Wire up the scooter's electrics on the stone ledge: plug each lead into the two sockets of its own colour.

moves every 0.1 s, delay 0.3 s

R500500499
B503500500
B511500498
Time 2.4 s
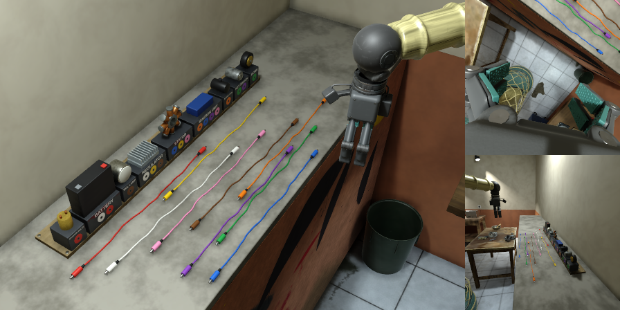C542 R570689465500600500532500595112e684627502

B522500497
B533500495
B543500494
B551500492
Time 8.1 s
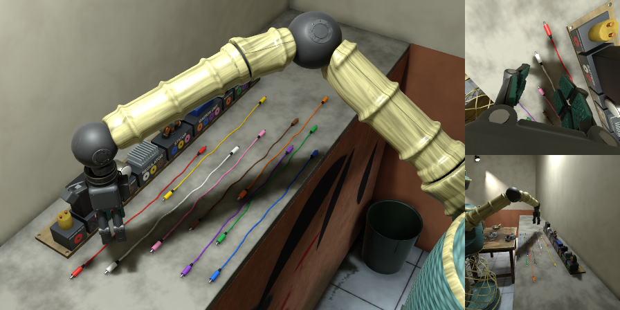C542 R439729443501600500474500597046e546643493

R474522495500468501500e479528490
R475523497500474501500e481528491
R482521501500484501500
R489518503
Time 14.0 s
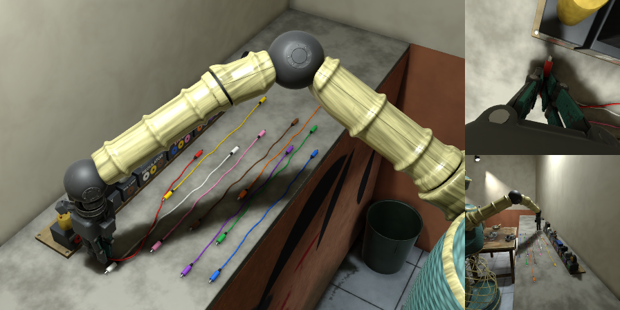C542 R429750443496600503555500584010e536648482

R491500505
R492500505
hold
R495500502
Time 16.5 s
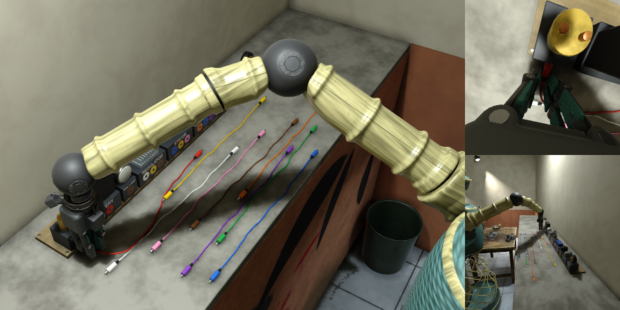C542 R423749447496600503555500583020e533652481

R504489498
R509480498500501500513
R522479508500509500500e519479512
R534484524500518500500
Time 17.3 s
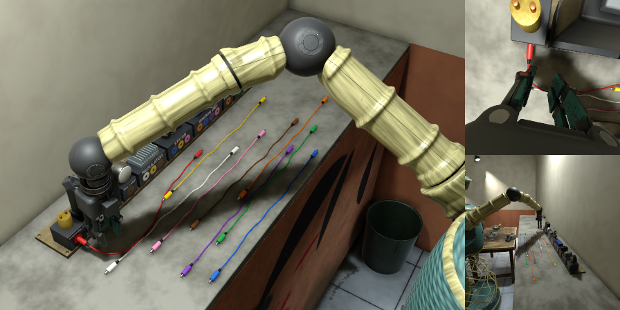C542 R436741456496600504573500569033e545640488

R534499556499530499500e531486523
R535500556499531499500e532488522
R534500555499530499500e532488520
R534499555499530499500e531489518
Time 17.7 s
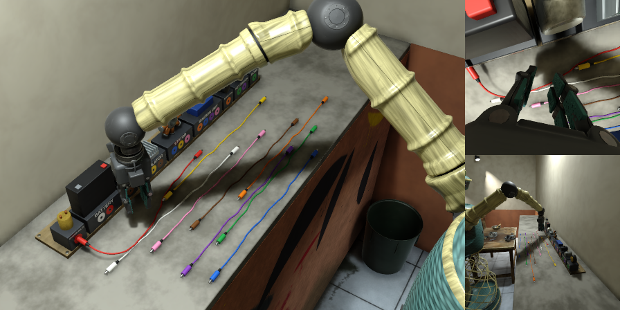C542 R449741477498600503593501536033e556634497

R534499555499530499500e531490517
R534499554499529500500e530492516
R533501553500529500500e528493515
R529503548500526500500e523496513
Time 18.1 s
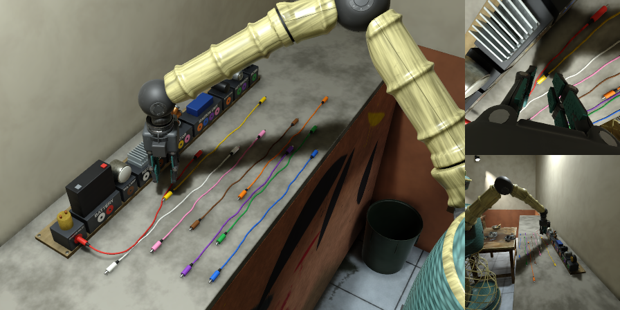C542 R464741501500600501600500490033e570629506

R518510534500518499500e511501509
R507516519500509499500
R500514507501503500500
R499509501501501500500
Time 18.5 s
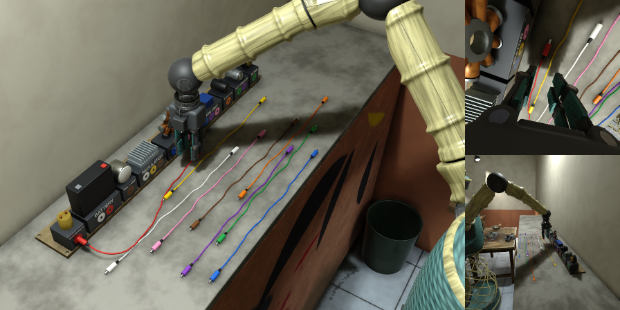C542 R478742523499600500588500452033e583627513

R500504499
hold
hold
hold
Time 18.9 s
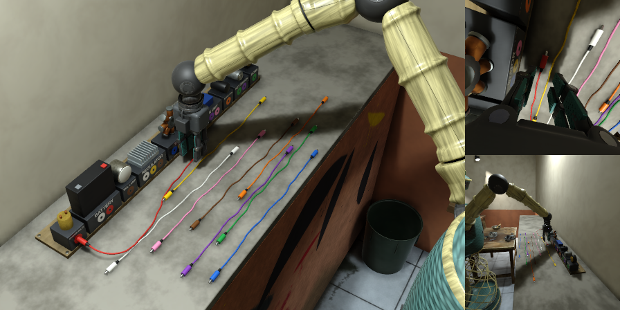C542 R479747526500600500585500447033e582628515

hold
hold
R500498499
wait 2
R500500499
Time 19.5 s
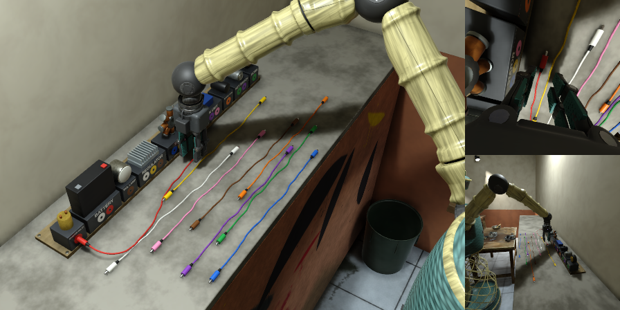C542 R479748526500600500585500447033e582629515

hold
R500500499500500500488
hold
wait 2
R499504501500498500500
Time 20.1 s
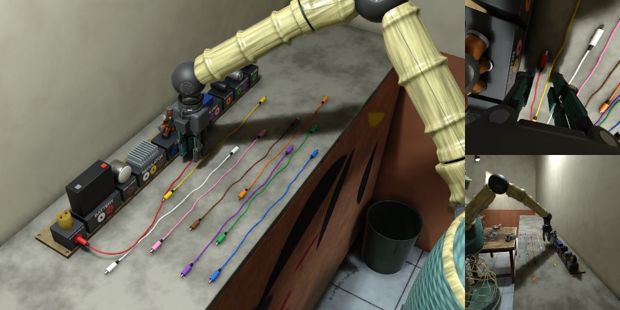C542 R479747526500600500585500447033e582628515

R497512504500495500500
R497517504500494500500
R498517503
R500514501500499500500e496509505
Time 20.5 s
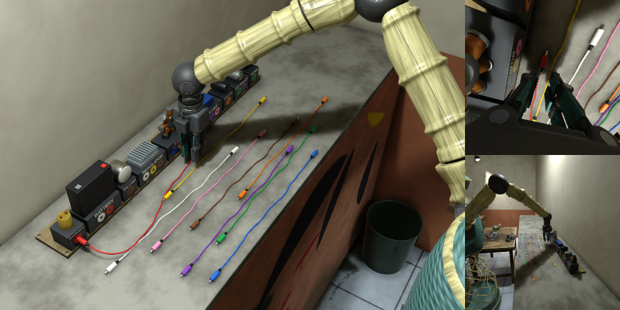C542 R479748526500600500585500448021e582629515

R500510499
R500506499
hold
R500506499500500500479
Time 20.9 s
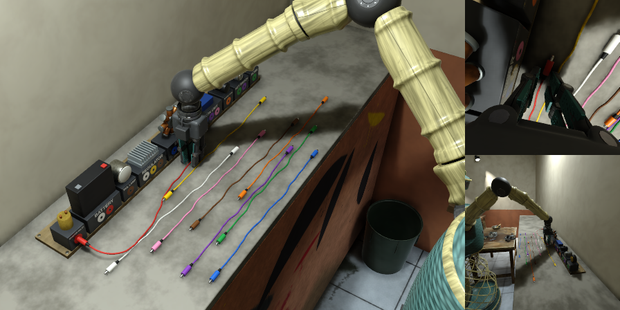C542 R478755528500600500588500453021e579633517

hold
hold
hold
hold
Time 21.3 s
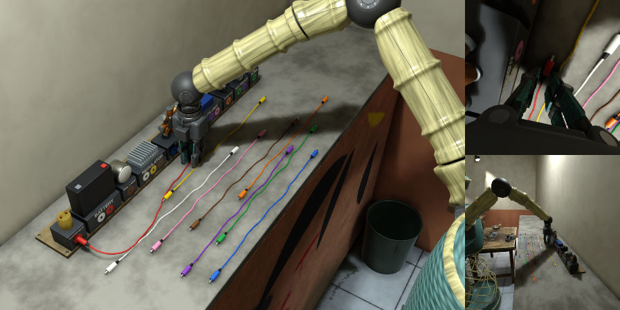C542 R478755528500600500588500453021e579634517

hold
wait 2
R500494500
R501481497
R504466489500496500500e515484495
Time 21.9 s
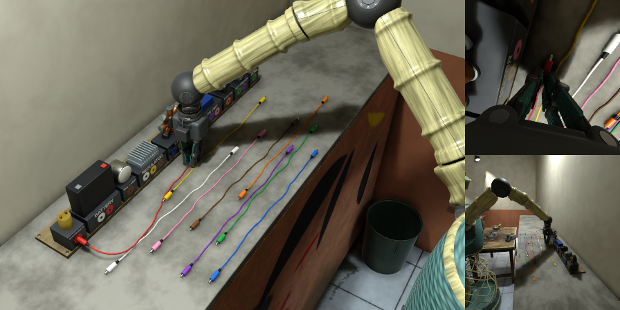C542 R478755528501600500588500453010e579634517

R505460477501490500500e516482494
R497472459501479500500e505487491
R487489444501468499500e489496489
R479499438501463499500e480502488
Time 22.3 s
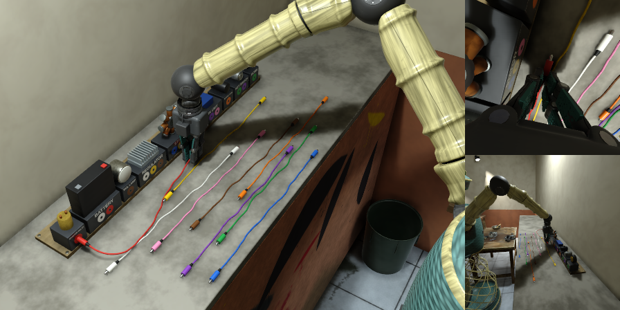C542 R478748526500600500589500455010e582630516

R476499438501461499500e476505488
R473500439501460500500e472510488
R469501442501461501500e469513487
R464503444501461501500e466516486
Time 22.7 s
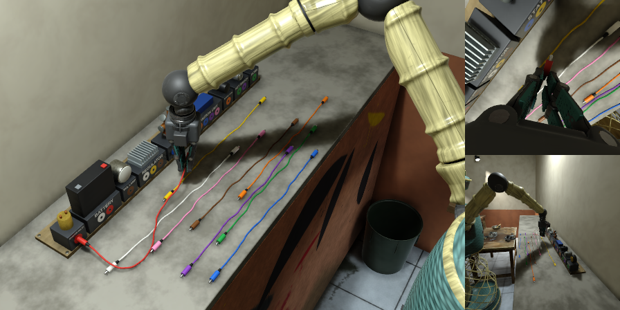C542 R474741505500600502600500496010e580626511

R462504448500461501500e464519486
R464508454500465501500e466521486
R468511463500471502500e469521488
R477515481500483501500e478519494
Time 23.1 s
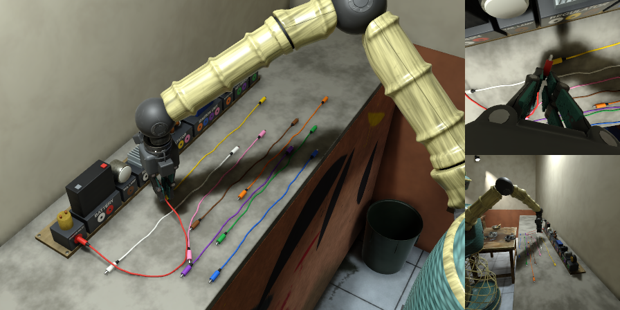C542 R458741476498600504581499559010e562634503

R486516498
R492512505
R494505505500500501500
R497501502
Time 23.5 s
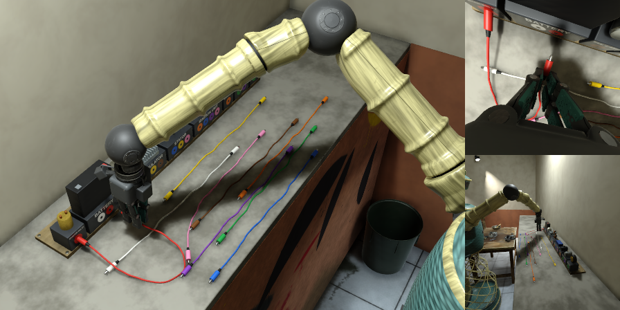C542 R447745464497600503555499583010e553640499

R499500500
hold
hold
hold
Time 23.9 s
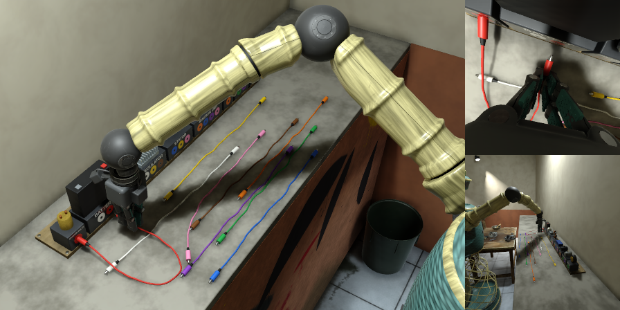C542 R444749465496600503555500584010e551643499

hold
hold
hold
R500500501
hold
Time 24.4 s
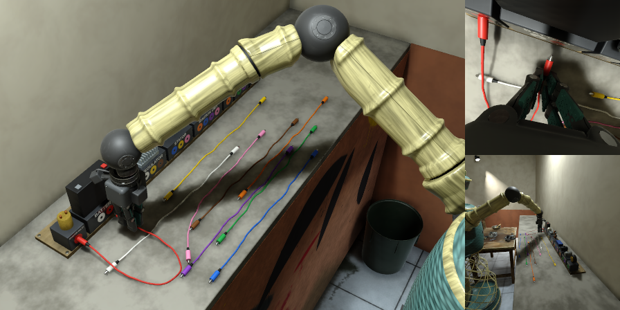C542 R444749465496600503555500584010e551643499

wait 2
R496500503
R492500506
R491500507
R492500505
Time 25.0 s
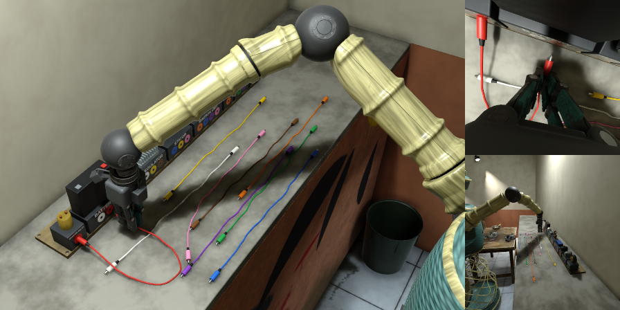C542 R444749466496600503555500584010e551643499

R492499505
R492499504
R494499503
hold
